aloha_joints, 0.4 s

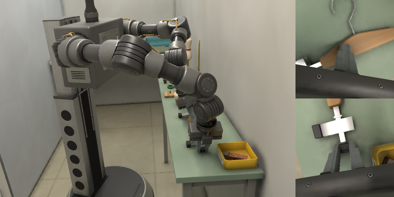R joints 99 30 -132 69 -46 39 -151, 602 -291 820, -11 34 -93, 95 32 0, 19. L joints 96 -13 -113 81 -62 -13 -11, 544 -94 833, 36 -10 -93, -28 -96 0, 0. Torso joints 680. Base. Camera 695 -1148 1373, -30 88 -38, 95 30 -6
[1.667, -0.220, -1.980, 1.420, -1.083, -0.218, -0.198, 0.00, 1.721, 0.524, -2.306, 1.210, -0.796, 0.672, -2.637, 0.17, 0.680, 0.000, 0.000, 0.000]

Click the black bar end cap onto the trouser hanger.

[1.647, -0.225, -1.995, 1.394, -1.068, -0.215, -0.218, 0.00, 1.716, 0.515, -2.289, 1.230, -0.796, 0.652, -2.612, 0.00, 0.679, 0.000, 0.000, 0.000]
